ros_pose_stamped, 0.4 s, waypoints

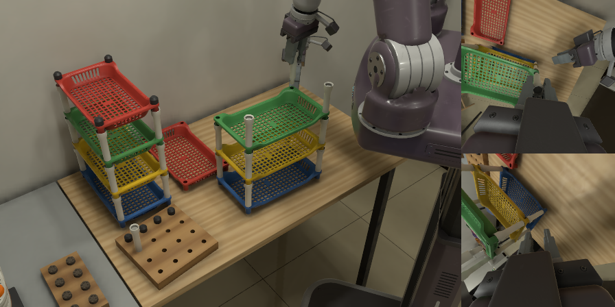R 363 -297 189, -10 61 -79, 14 -78 -61, 25. L 350 -207 347, 16 -9 -98, -46 -89 1, 22. Base. Camera 67 1008 1037, 28 -71 -64, -94 -35 -2
right_pose: {position: {x: 0.3627, y: -0.2967, z: 0.1890}, orientation: {x: -0.942, y: -0.085, z: 0.025, w: 0.324}}
right_gripper: {position: 0.0248}
left_pose: {position: {x: 0.3501, y: -0.2074, z: 0.3467}, orientation: {x: 0.968, y: -0.234, z: 0.086, w: 0.023}}
left_gripper: {position: 0.0218}
base: {forward: 0.0000, left: 0.0000, turn_left: 0.000}

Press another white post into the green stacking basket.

right_pose: {position: {x: 0.3627, y: -0.2966, z: 0.1890}, orientation: {x: -0.942, y: -0.085, z: 0.024, w: 0.324}}
left_pose: {position: {x: 0.3499, y: -0.2051, z: 0.3448}, orientation: {x: 0.968, y: -0.234, z: 0.086, w: 0.023}}
left_gripper: {position: 0.0003}
base: {forward: -0.0001, left: 0.0001, turn_left: 0.000}
